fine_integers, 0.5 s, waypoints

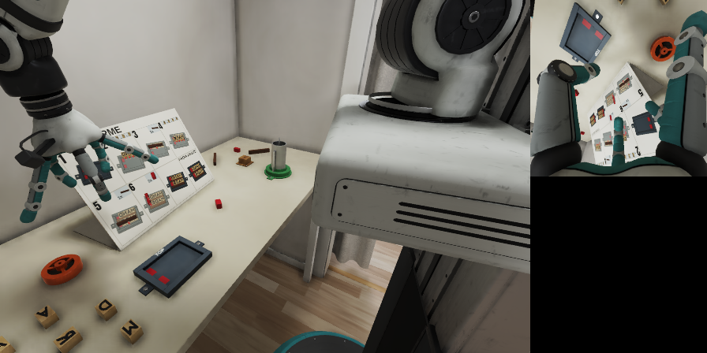R 608 109 1069, -1 -17 -99, 91 -42 7, 95, tips 0 -55 146, 109 -35 133, 33 44 146, -33 45 146, -113 -36 129. Base. Camera 149 403 1316, 28 -84 -47, -95 -32 2
60801,10936,106901,25292,16082,-1451,9453,0,-5534,14633,10917,-3528,13257,3259,4420,14607,-3266,4494,14640,-11287,-3631,12895,0,0,0

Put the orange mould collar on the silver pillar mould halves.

70101,18044,93527,27715,14743,-77,9492,0,-5518,14632,11294,-3643,12872,3286,4443,14610,-3241,4473,14641,-11295,-3627,12888,-20,-10,0
